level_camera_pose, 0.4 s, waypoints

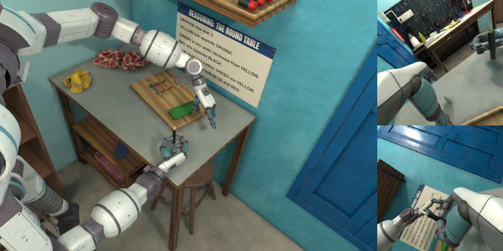R 20 1005 897, -6 -25 97, 100 -2 6, 0, tips 24 43 134, 27 69 136, 8 56 79. L 158 1034 1049, 5 100 -8, -65 9 75, 85, tips 21 13 152, 22 -130 153, 8 -55 94. Base. Camera 1110, 6 72 69, 100 -8 0
R505751474494475597600498506000t500500500i500500500m500500500 L540758512505600492435509575085t500500500i500500500m500500500 B500500500

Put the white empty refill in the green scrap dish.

Rt500510496i502489492 L538751512505600492435510575070t500488502i500507502m500500499
